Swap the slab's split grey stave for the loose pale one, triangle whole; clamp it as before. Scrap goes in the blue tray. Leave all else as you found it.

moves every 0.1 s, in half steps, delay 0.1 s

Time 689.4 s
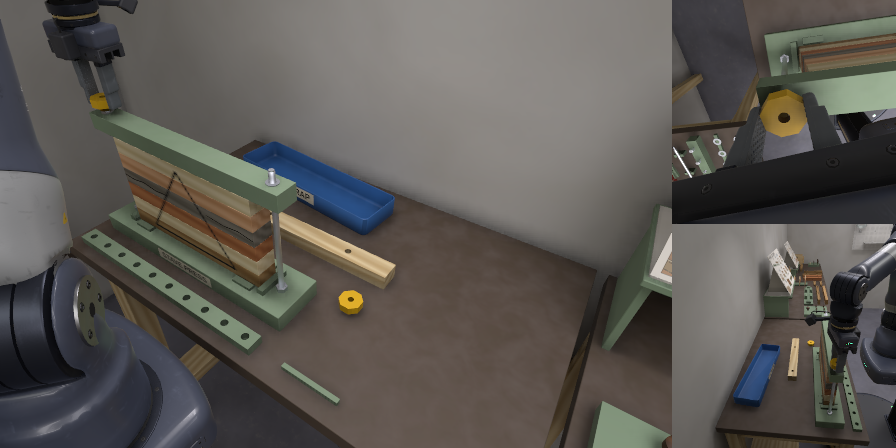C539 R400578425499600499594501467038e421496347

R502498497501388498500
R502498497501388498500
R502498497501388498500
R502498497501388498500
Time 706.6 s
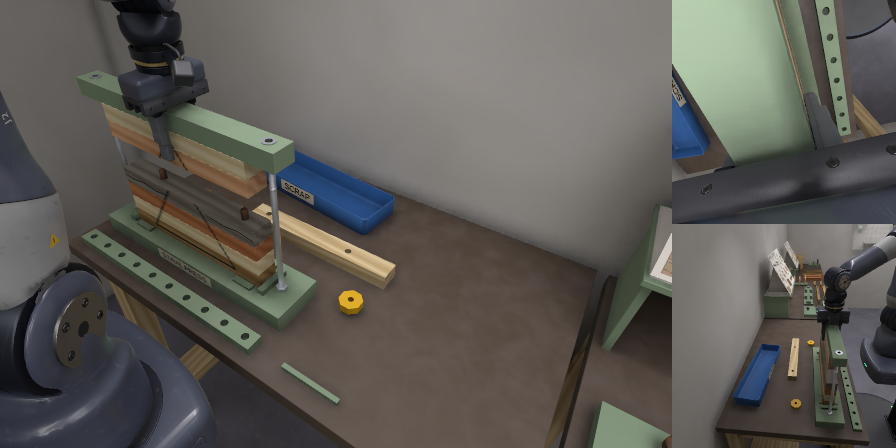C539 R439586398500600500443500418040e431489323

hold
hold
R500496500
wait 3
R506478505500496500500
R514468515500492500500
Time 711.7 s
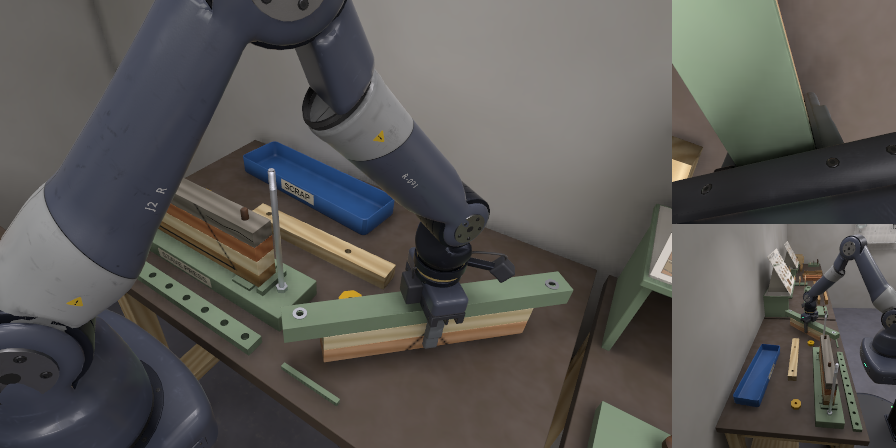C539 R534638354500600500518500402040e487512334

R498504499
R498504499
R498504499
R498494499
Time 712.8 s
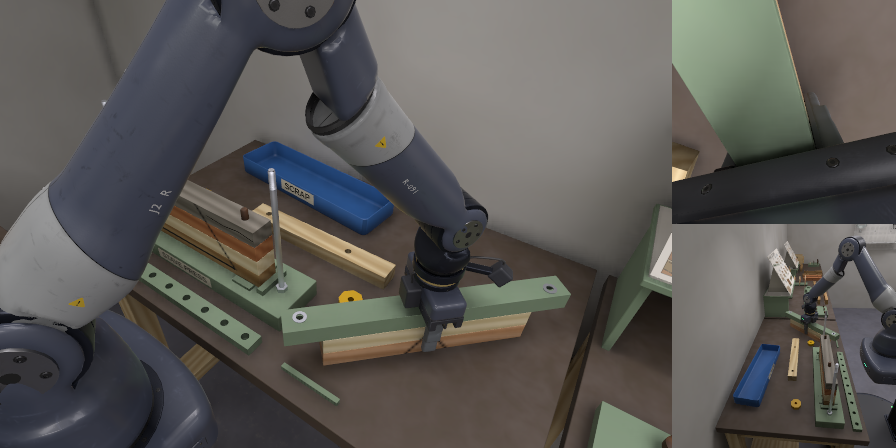C539 R534640354500600500518500402040e488513335

hold
hold
hold
hold
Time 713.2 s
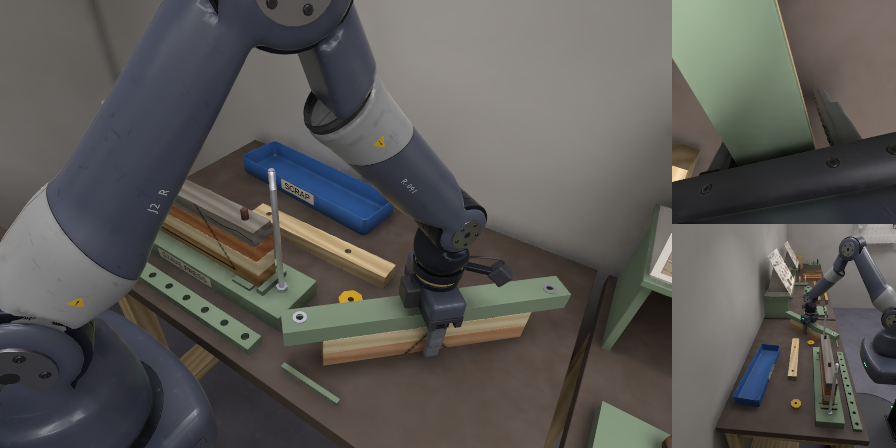C539 R534640354500600500518500402058e488513334

R498472499
R498440499
R500412500
R504396501
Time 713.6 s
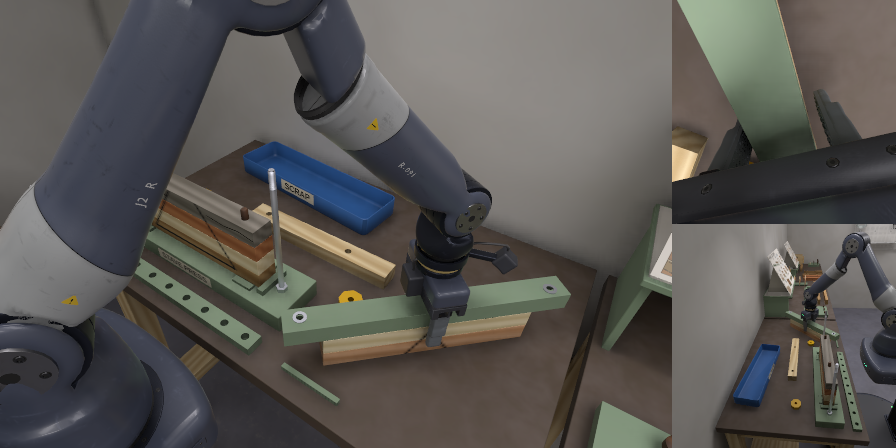C539 R534628354500600500518500402058e482507332

R520398503
R544412505499500502472
R574444511
R600472517500500500500
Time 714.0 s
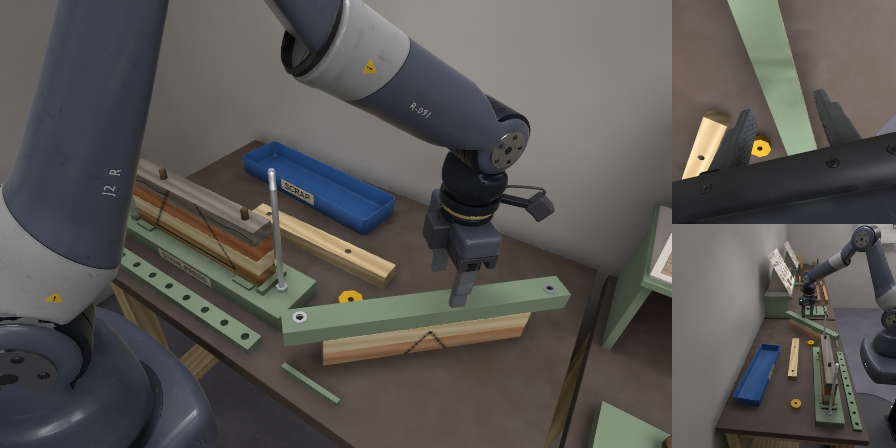C539 R541611355500600500518500402053e477503329

R610490520
R614494521
R614494521
R608498519
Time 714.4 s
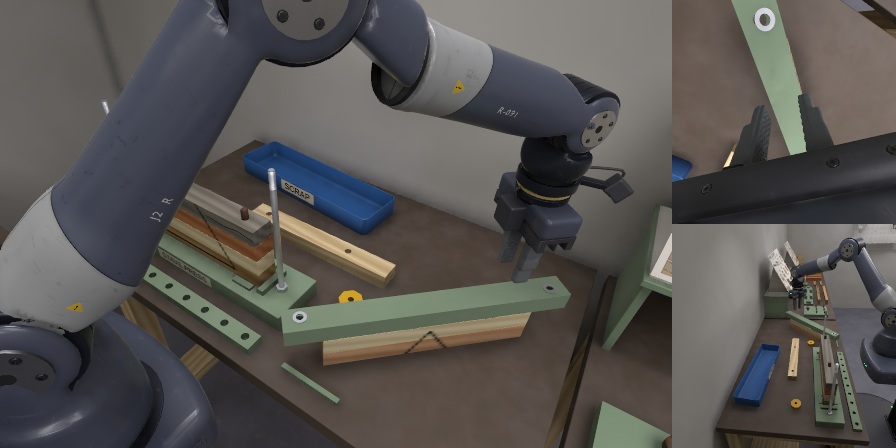C539 R565608360499600500518500402030e490514332

R580518513
R550538507
R522546504
R506544502
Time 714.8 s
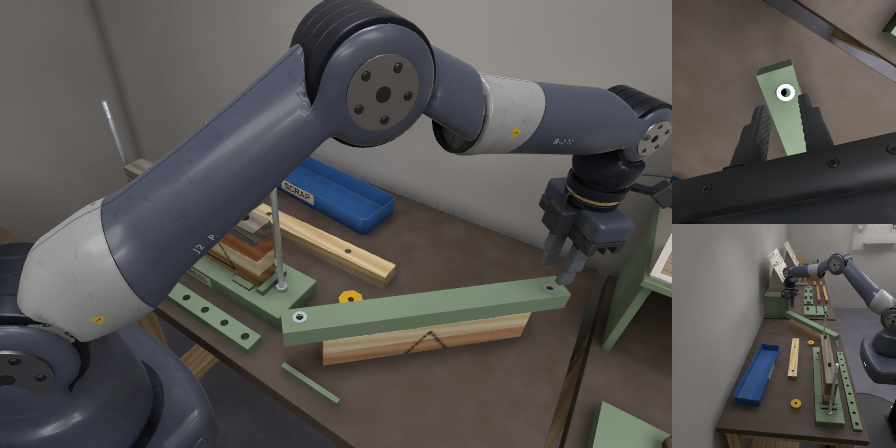C539 R581615362499600500518500402030e504533336

R498526499
R498508499
hold
hold
R497500498
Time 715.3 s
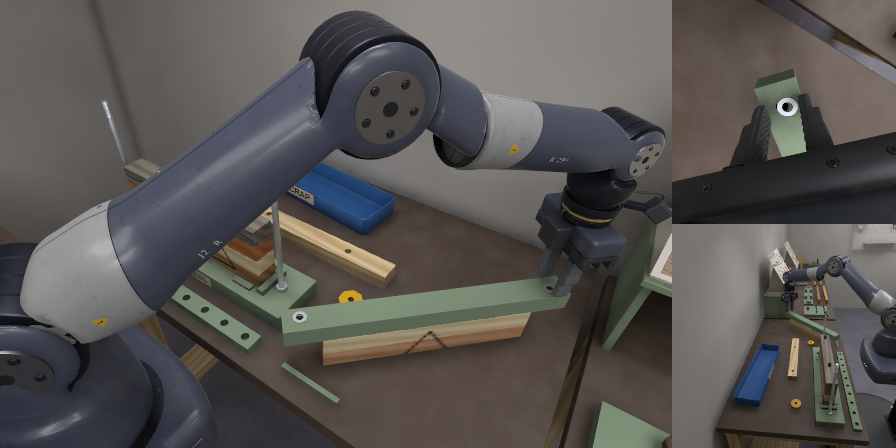C539 R581618362500600500518500402030e505534336

R496502495
R498504493
R498506496
R497506498
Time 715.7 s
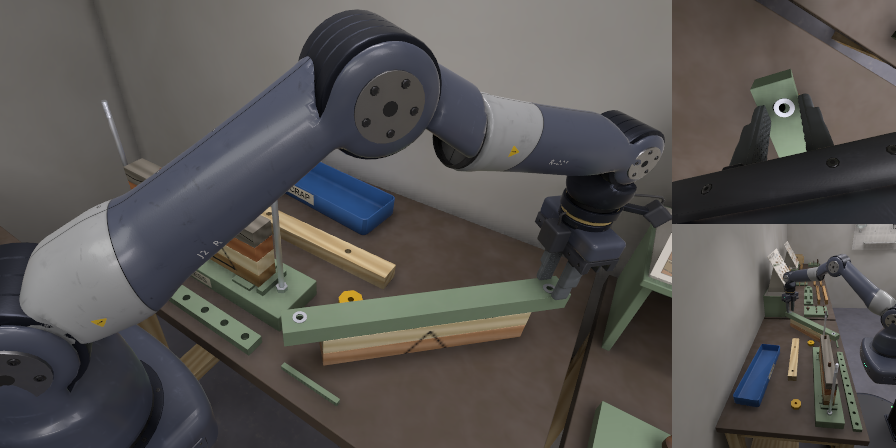C539 R581620362500600500518500402030e505534336

R498506499
R498504499
R498498499
hold
hold
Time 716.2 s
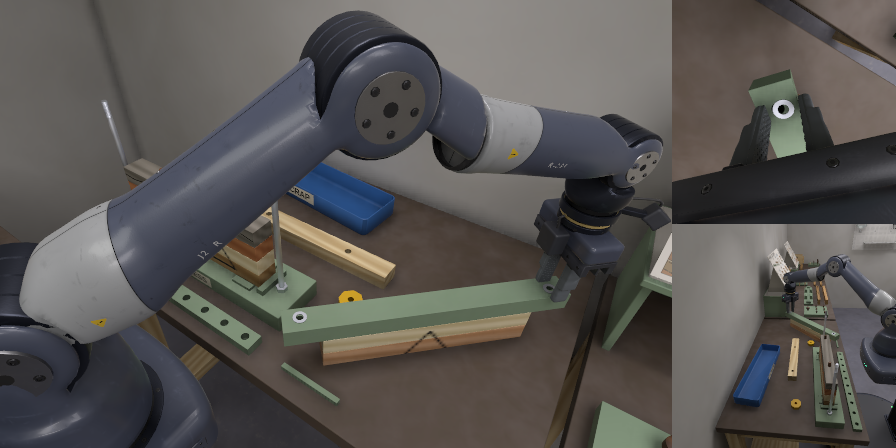C539 R581620361500600500518500402030e505534336

hold
hold
hold
R498498499500500500486
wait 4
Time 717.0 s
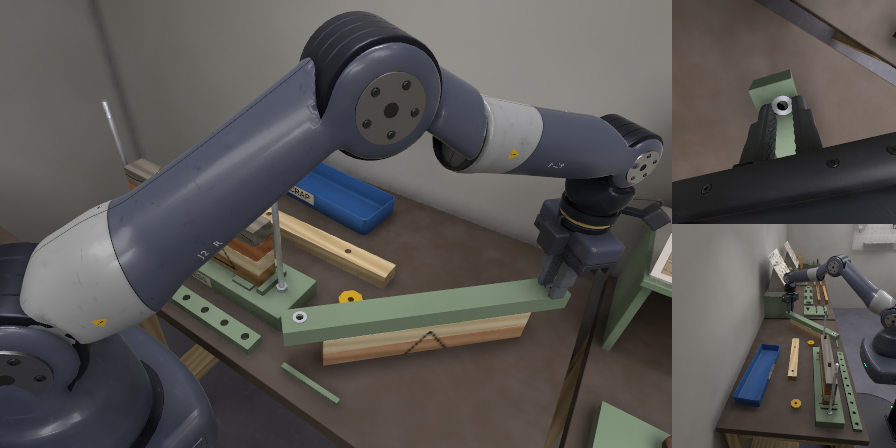C539 R581620361500600500518500402018e505534336

R499498502500500500497
hold
R498498499
hold
R497498498
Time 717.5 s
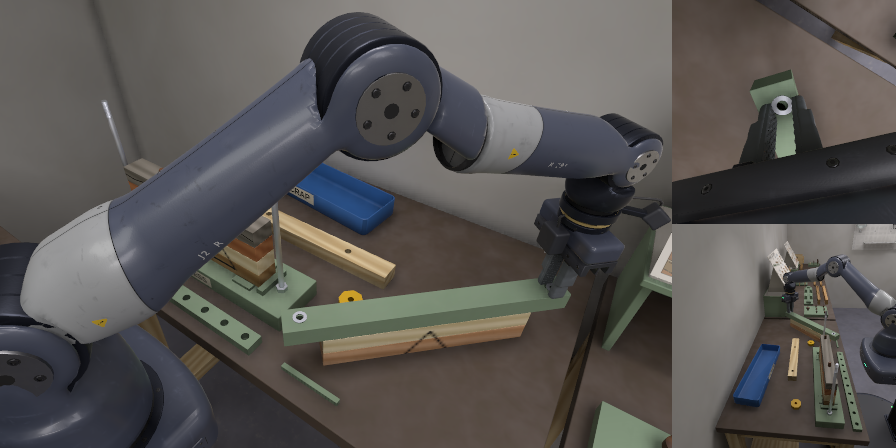C539 R581620362500600500518500402018e505534336

R481490498
R461478498
R447482498
R444496495
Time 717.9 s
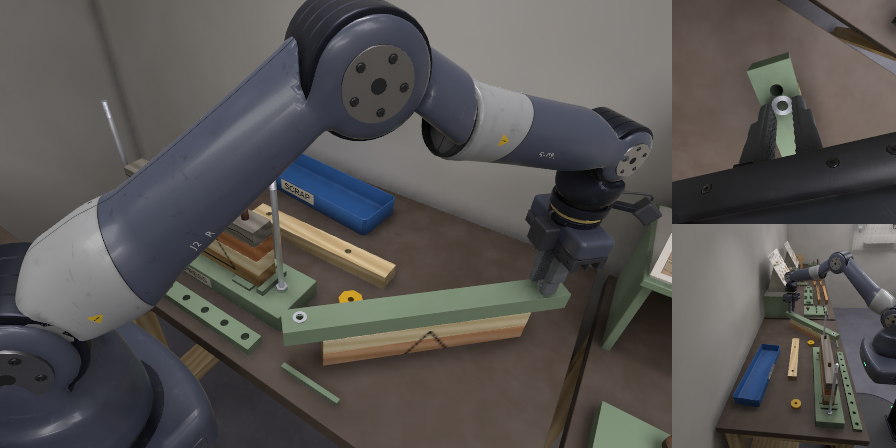C539 R574618361500600500518500402018e500527335

R461508496
R484514498
R496512499
hold
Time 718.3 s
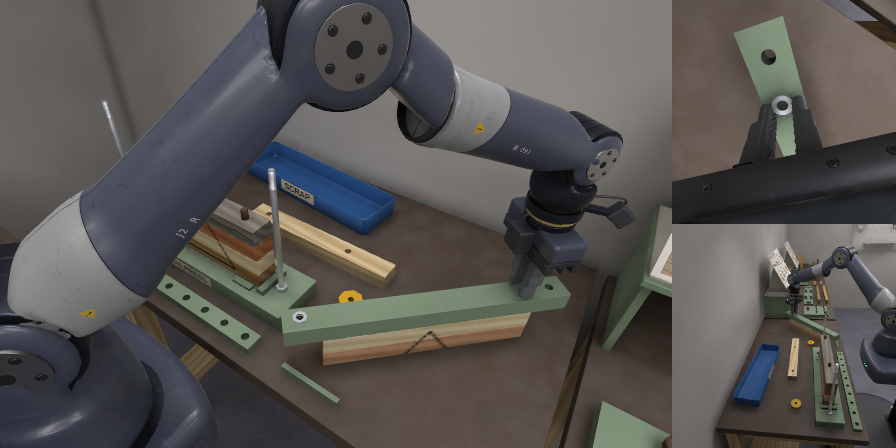C539 R569620361500600500518500402018e498523335

R498500499
hold
R498498499500500500512
hold
hold
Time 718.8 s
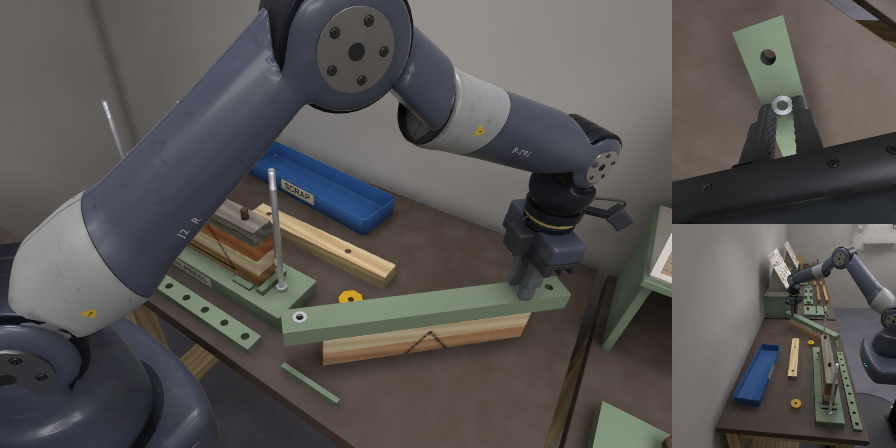C539 R569620361500600500518500402023e498524335

hold
hold
hold
R500470500
R493442500
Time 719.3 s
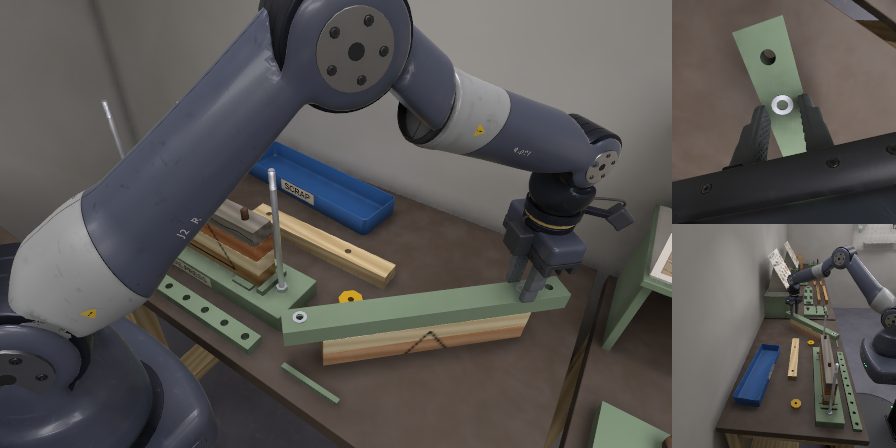C539 R569620361499600500518500402030e498524335

R460446493
R425466486
R399482482
R384490478
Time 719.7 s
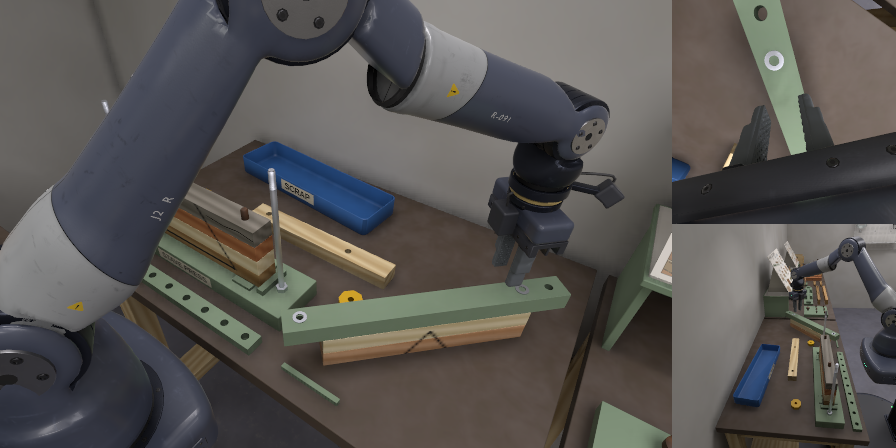C539 R558610359500600500518500402030e490514333

R380494477
R378494476
R380494477
R378494476
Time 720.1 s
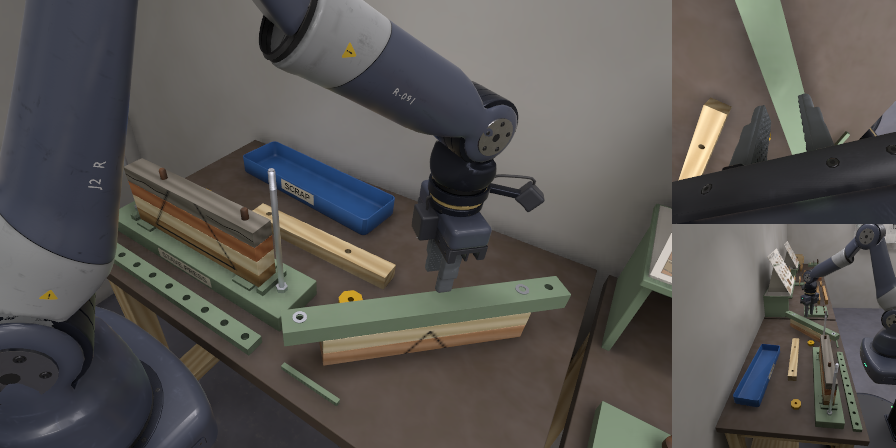C539 R529609354500600500518500402030e468498327

R378494479
R378494479
R381496478
R382498477
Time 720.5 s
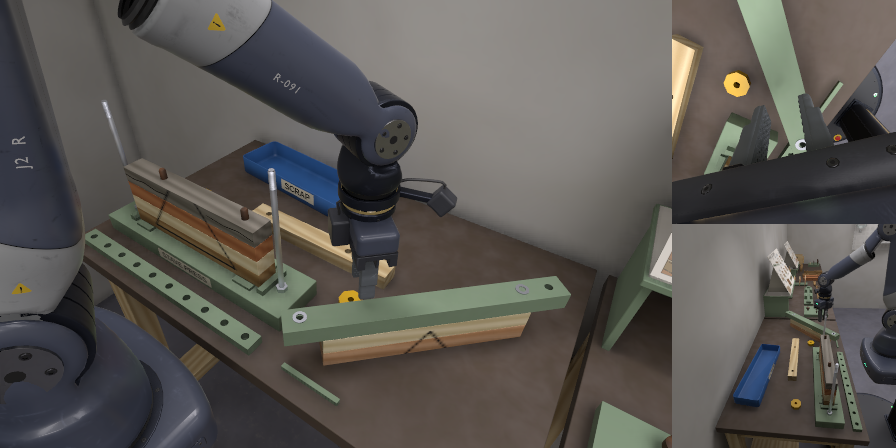C539 R502608349500600500518500402030e448490320

R409516482
R443536490
R471548496
R491548498
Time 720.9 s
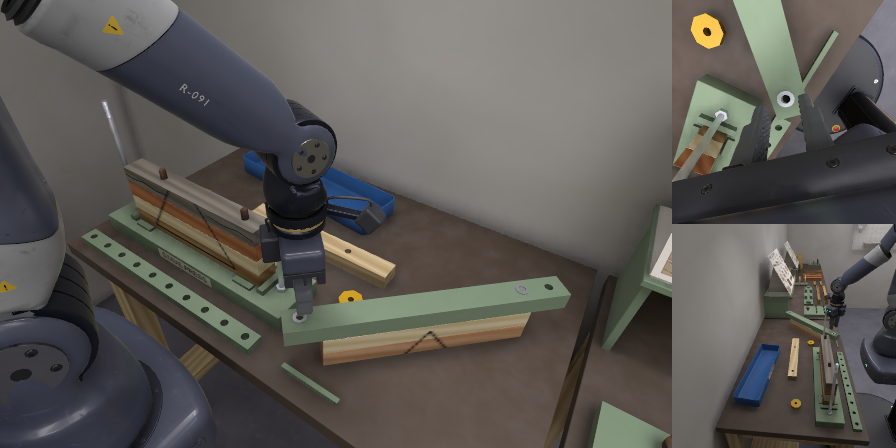C539 R488613346500600500518500402030e442489318

R500530500
hold
hold
hold
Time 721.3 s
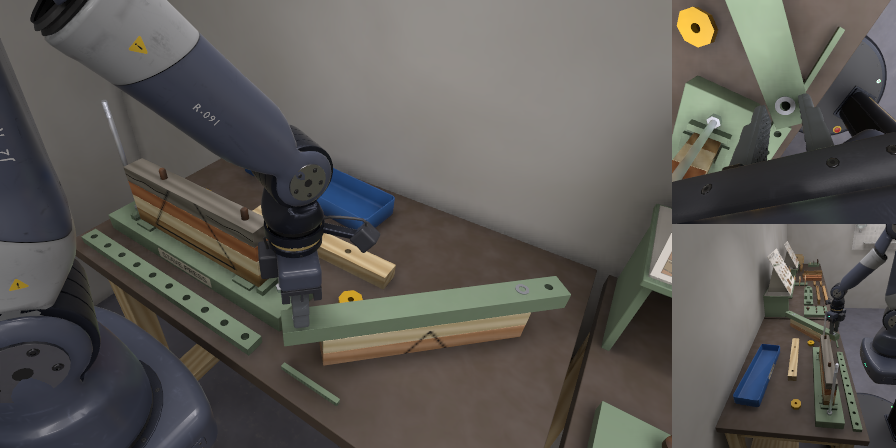C539 R488618346500600500517500402030e447490321

hold
R501500498
R503502500
hold
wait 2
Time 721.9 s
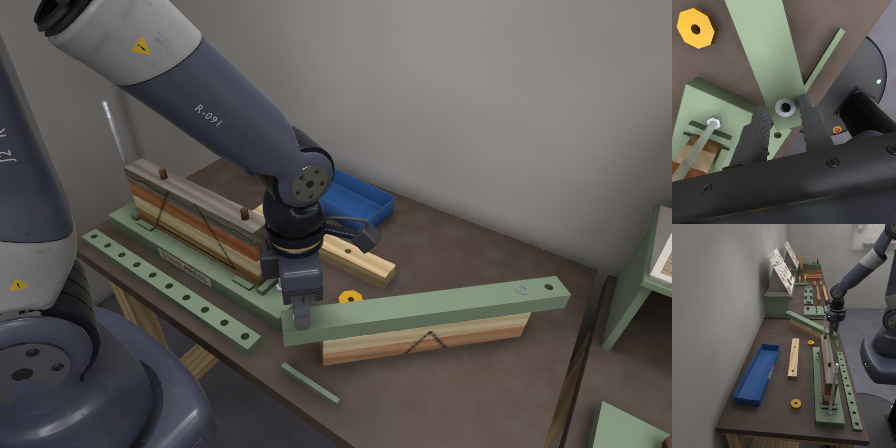C539 R488619346500600500517500402030e447490321

hold
R498504499
R497506498
R498508499
R500508500
R500508500
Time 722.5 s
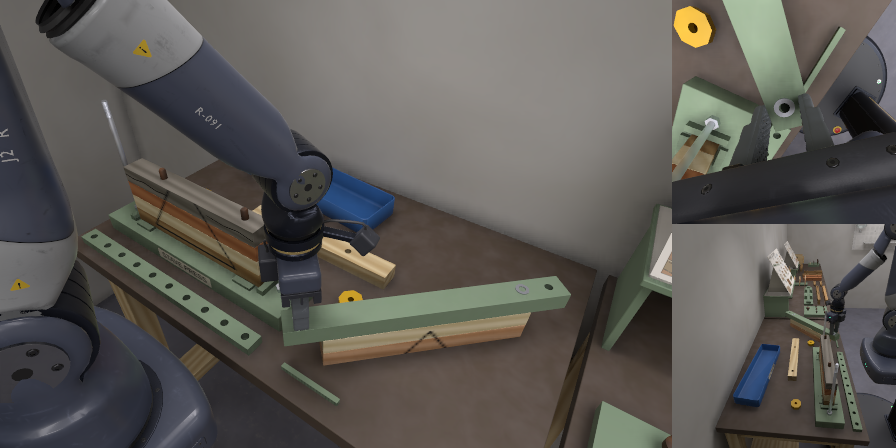C539 R487620346500600500517500402030e448491322

hold
R500500500
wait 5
R500500497500498500486
hold
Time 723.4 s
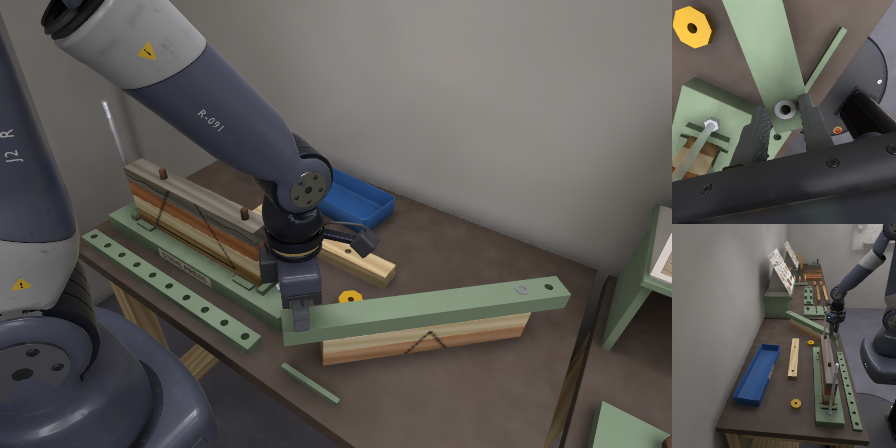C539 R488620346500600500517500402030e449491322

hold
R500500500
hold
hold
R522488504500500500497
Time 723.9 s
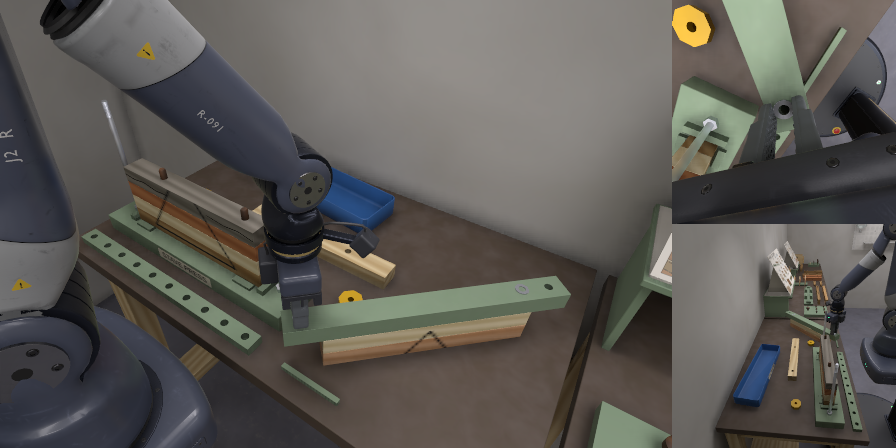C539 R487620346500600500518500402018e449491322

R547478508
R560486510
R558502509
R538512506
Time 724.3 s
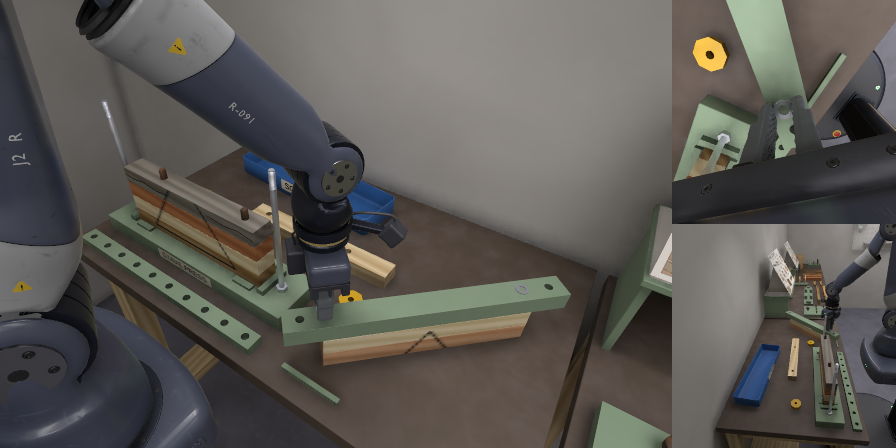C539 R497618348500600500518500402018e452492323

R512516501
R500510500
hold
hold
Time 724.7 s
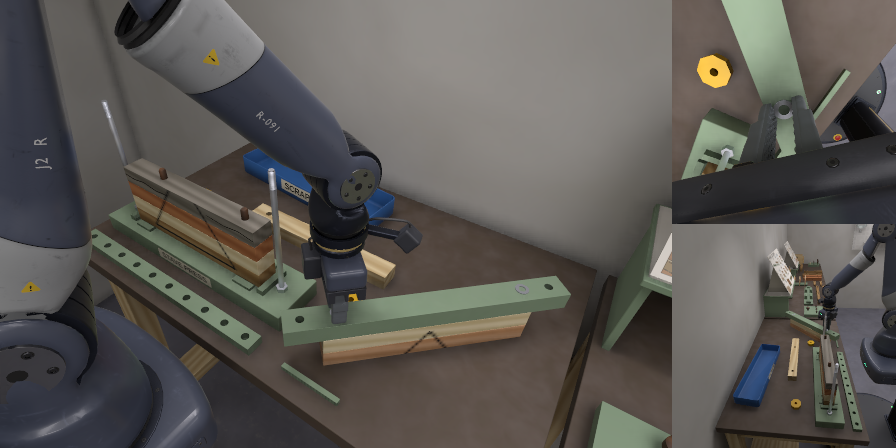C539 R500620348500600500518500402018e457493325

R498500499501500498512
hold
hold
hold
hold
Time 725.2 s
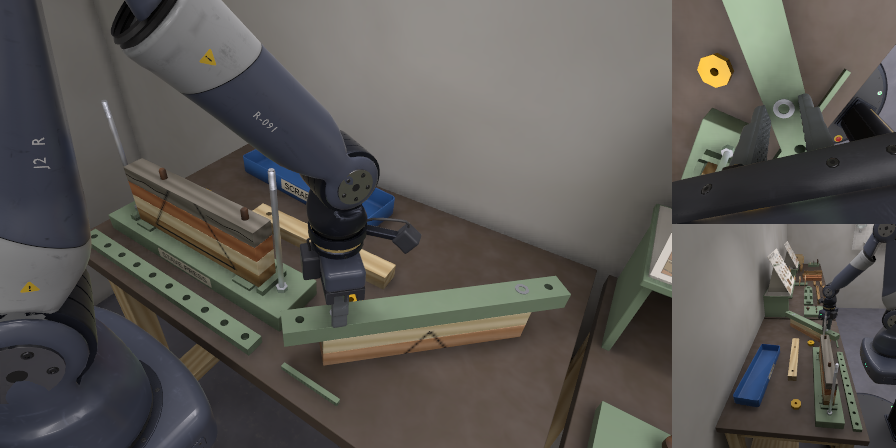C539 R500620348500600500518500402030e457493325

hold
R501470498
R500438500
R499412504500502500500
R495402514
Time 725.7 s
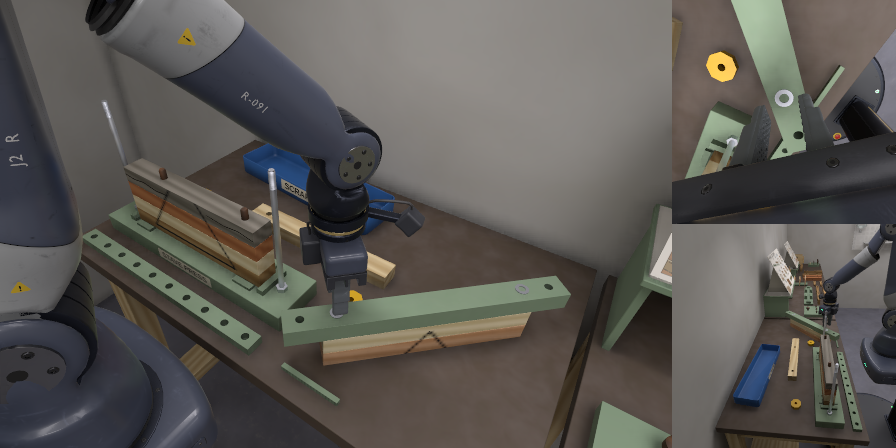C539 R500609349500600500518500402030e448490320

R485422544
R474452575499500502504
R468474599
R460486610
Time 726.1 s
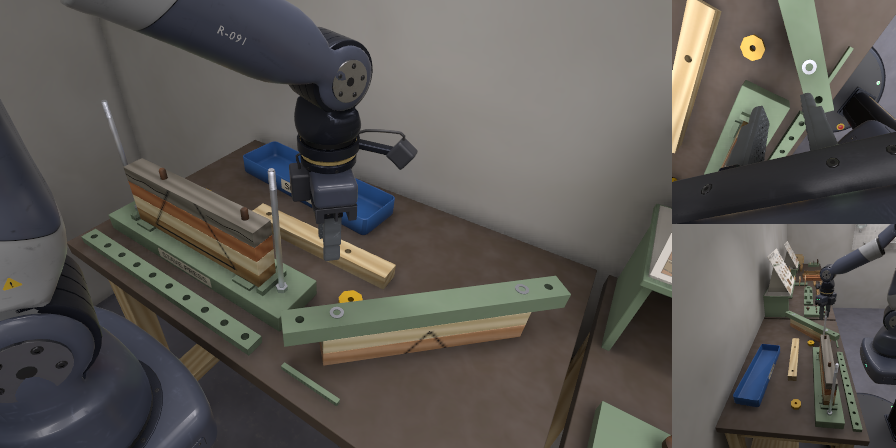C539 R495596363500600500517500402034e442489320

R447490610502504501500
R433490602503512500500
R417488590503518500500
R404488575502524501500
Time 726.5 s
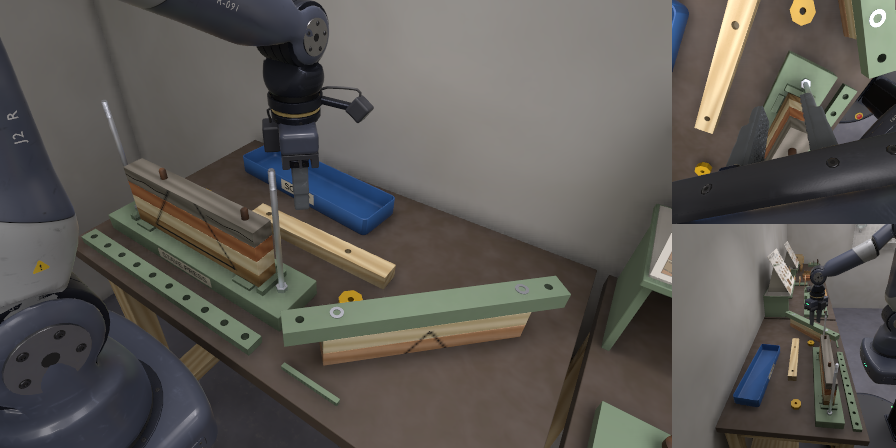C539 R481594385501600500510500400034e441490326

R396490559502530501500
R387490550502534501500
R386488542502534501500
R386488539503536502500
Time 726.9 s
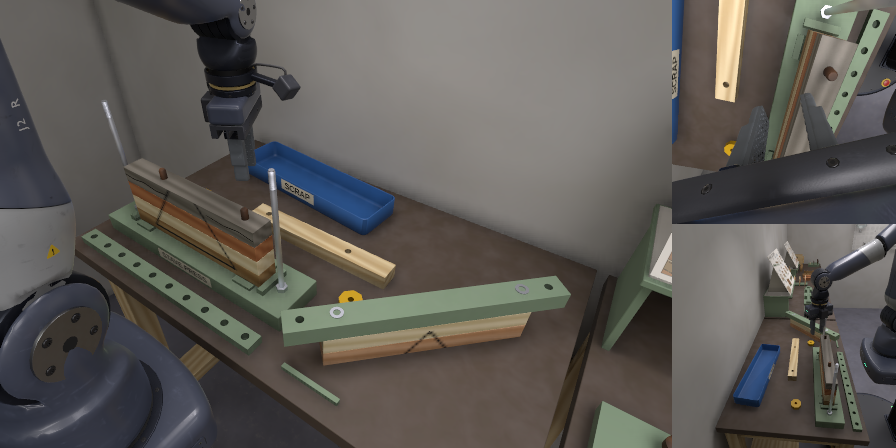C539 R458591397501600500486500401034e435490327

R383490540503536502500
R386490539500536503500
R391494538500534503500
R405504534502532501500
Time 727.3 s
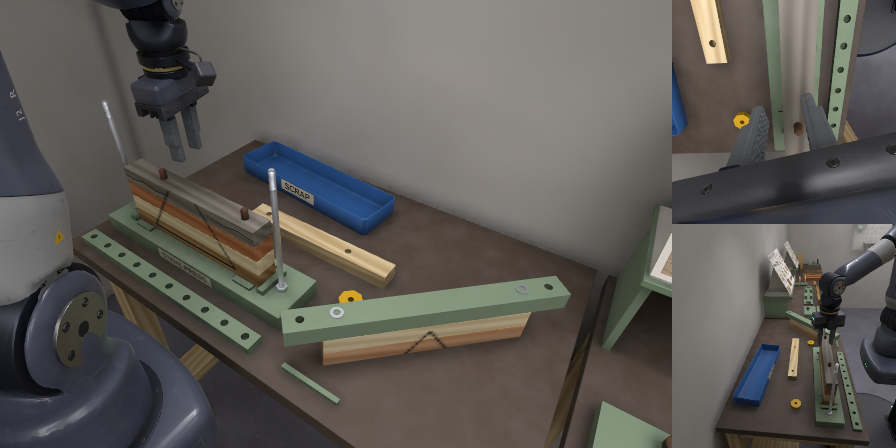C539 R434589405501600500460500408034e431490331

R436534522502532501500
R467562510500528503500
R490568503500516503500
R498556499502506501500
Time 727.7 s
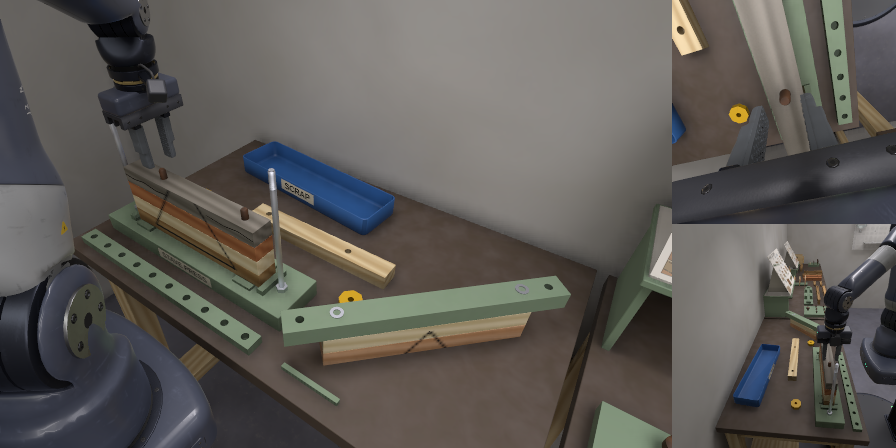C539 R424599409500600500444500417034e428493339

R502530497
R501508498
hold
hold
R502500497
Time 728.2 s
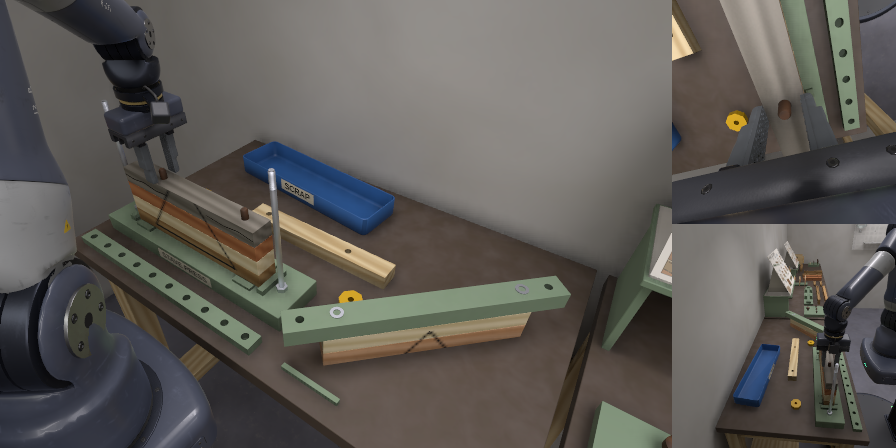C539 R424603409500600500443500418034e428493341

R502500494500500500466
hold
hold
hold
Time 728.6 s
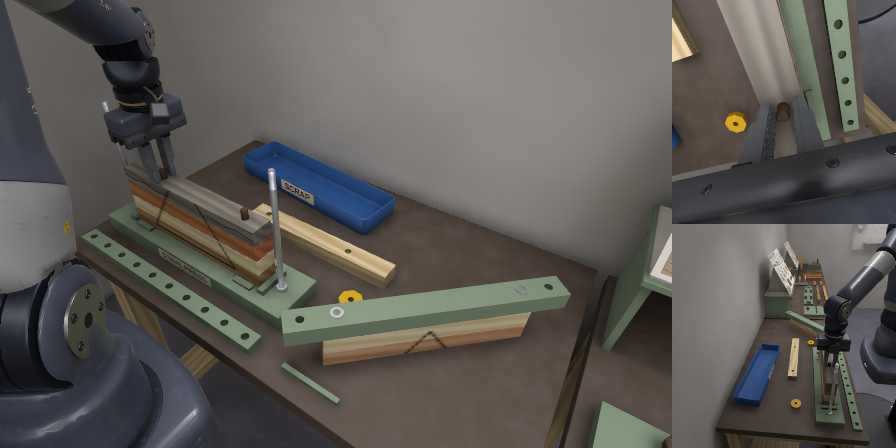C539 R424604408500600500443500418015e428493341

hold
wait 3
R501482498
R501466498
R501460498
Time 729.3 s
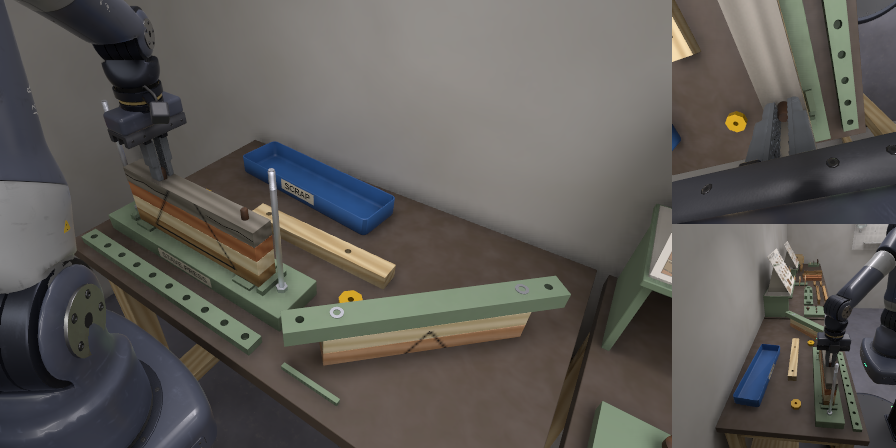C539 R424602408500600500443500418010e428493340

R504460498
R518460496
R538466493
R574490488
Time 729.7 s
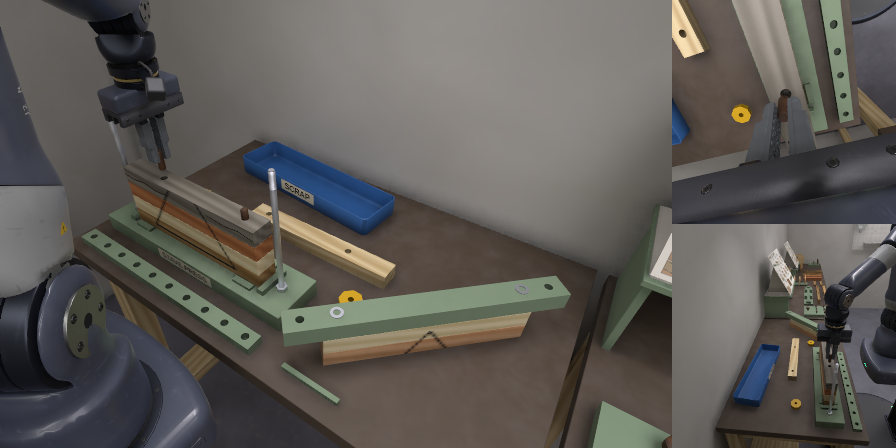C539 R426594408500600500443500418010e429491335

R605514484
R619526482
R622528481
R624528481
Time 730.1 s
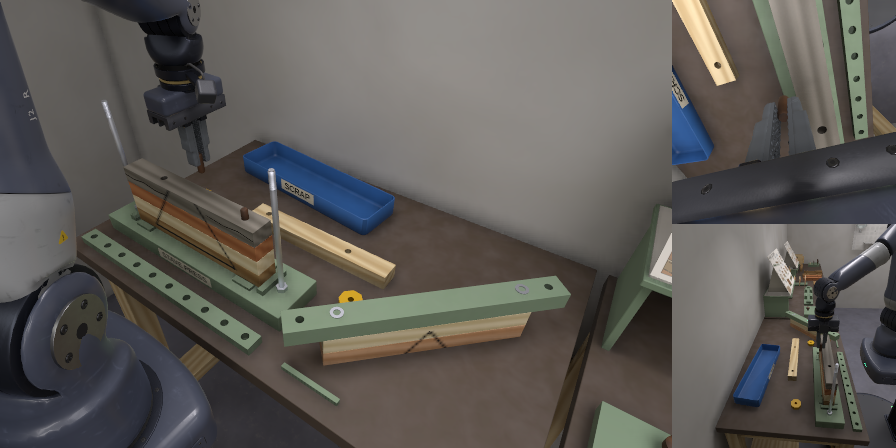C539 R446595405499600500443500418010e434491334

R624530481
R622528481
R624528481
R624528481
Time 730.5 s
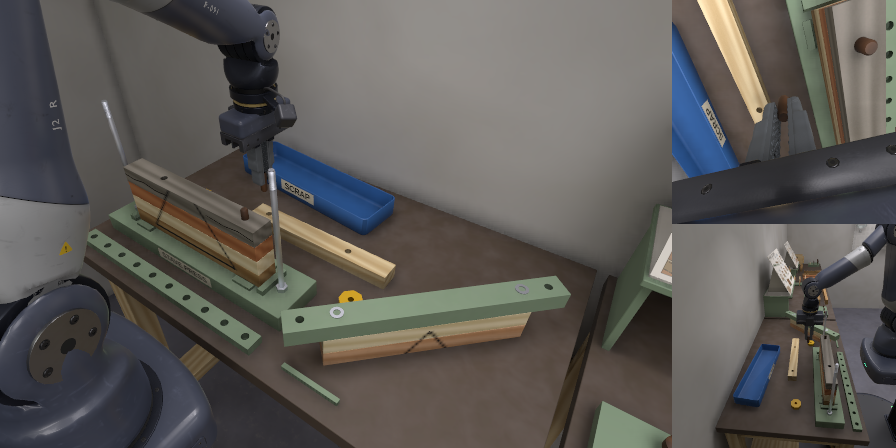C539 R475602401499600501443500418010e446494340

R624532481
R613540482
R594550485
R560558490500500497500
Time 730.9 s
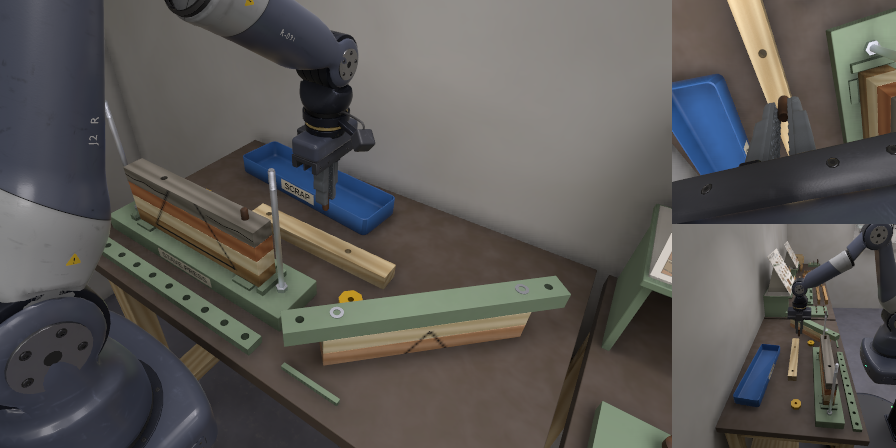C539 R501609397499600501443500418010e460501346

R525556496
R507536500
hold
hold
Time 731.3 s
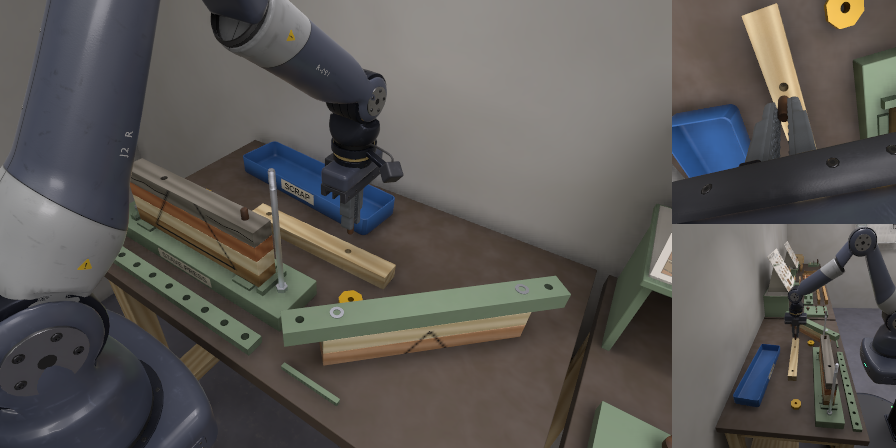C539 R506619396500600500443500418010e464504349

hold
hold
R497520500
R496540502
R496544502
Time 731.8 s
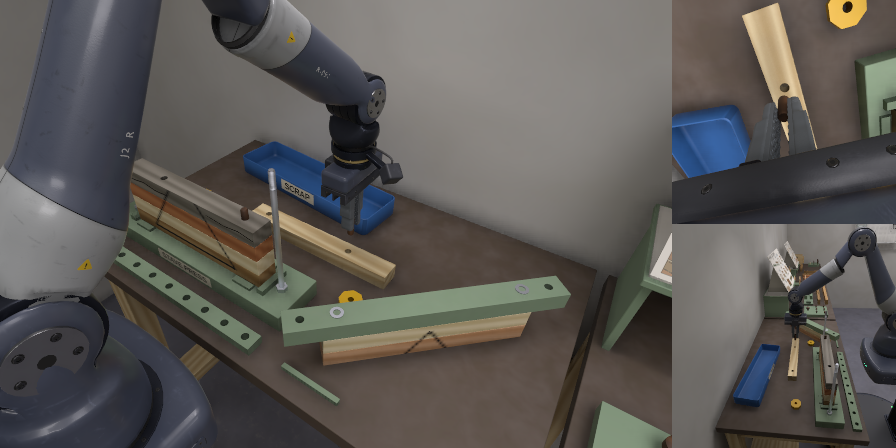C539 R506620396500600500443501418010e465505350

R496534502
R497526500
R498522499
R500518500
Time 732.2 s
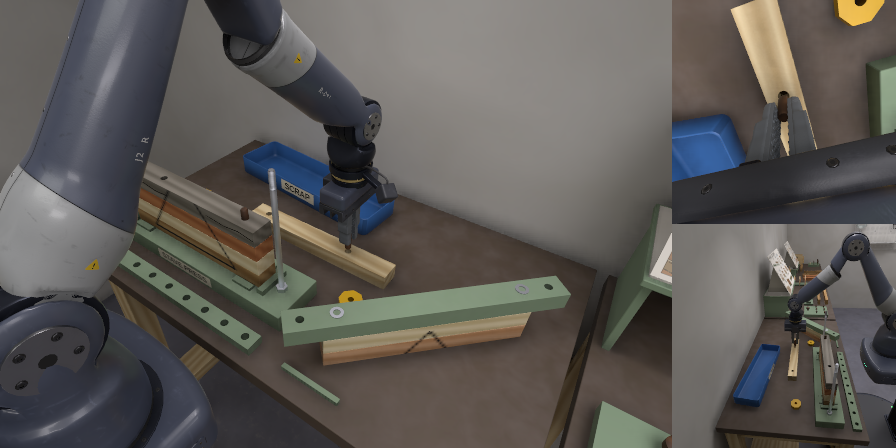C539 R506629397500600500443500418010e468508354

R498518499
R498518499
R500516497
hold
